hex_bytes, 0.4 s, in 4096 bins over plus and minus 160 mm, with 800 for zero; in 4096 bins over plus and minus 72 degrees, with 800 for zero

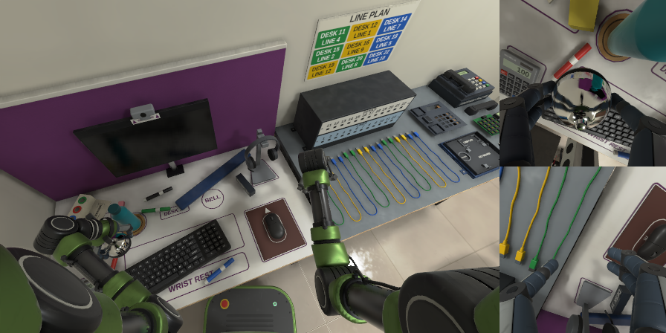R 236 804 449, 1 100 0, -59 1 -81, 72, tips 0 -45 145, 12 44 147, -12 44 147. L -462 821 207, -7 100 -7, 71 10 70, 76, tips 0 47 145, 12 -46 146, -12 -47 146. Base. Head 0 57. Camera 1689, 0 84 54, 100 0 0

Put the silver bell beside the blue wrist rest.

8027FC8028008008006B3800800800800800800800800800728D816987F5816850843800800800800800800800800800800800800800800
